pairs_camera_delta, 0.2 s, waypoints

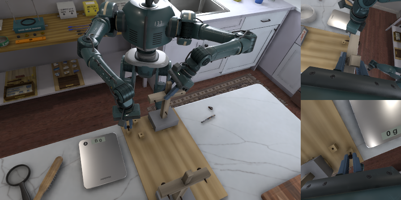R -100 116 897, -2 68 73, -99 8 -10, 12. L 63 -26 842, -62 68 40, -37 -70 60, 28. Base. Camera 817, 6 -66 -75

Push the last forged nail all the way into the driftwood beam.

R: position x=+0 y=+0 z=-2 rotation rx=+0.5 ry=+0.1 rz=+0.0 grip=-6 | L: position x=-1 y=+3 z=+4 rotation rx=+0.6 ry=+0.0 rz=+0.1 grip=-10 | base forward=+0 left=+0 turn_left=+0.0
